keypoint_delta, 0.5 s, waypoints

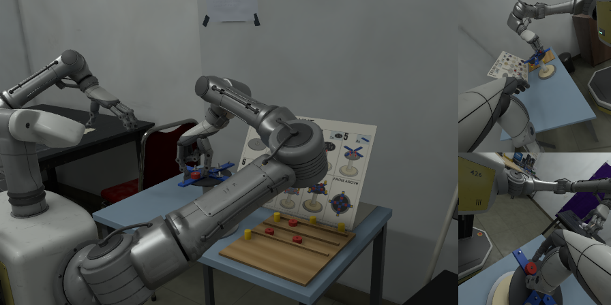R -111 427 1147, 0 100 0, -96 0 27, 18, tips 15 26 134, 17 75 135, 7 47 74, -11 44 66. L -412 377 1430, 0 100 0, -93 0 38, 104, tips 6 35 118, 25 -136 118, 7 -137 118, -12 -138 114. Base. Camera 611, -1 31 95, 100 5 0

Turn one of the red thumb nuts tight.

R500501500495500501507500498t501505501i500494501m500500505r500500505 L500500500t500500500m500500500r500500500 B500500500
